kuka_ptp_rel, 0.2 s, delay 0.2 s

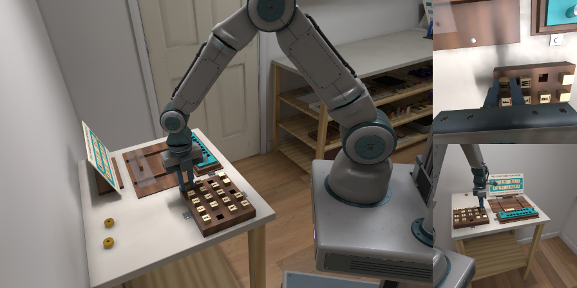R joints 2 32 7 110 -6 38 -118, 535 30 49, 0 0 -100, -80 -60 0, 18. Torso joints 520. Base. Camera 243 714 615, 23 -83 -51, -97 -22 -8

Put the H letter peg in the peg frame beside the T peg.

PTP_REL {A1 2.44, A2 -2.23, A3 0.44, A4 -1.85, A5 0.51, A6 4.12, A7 -2.52}
GRIP(0.0)
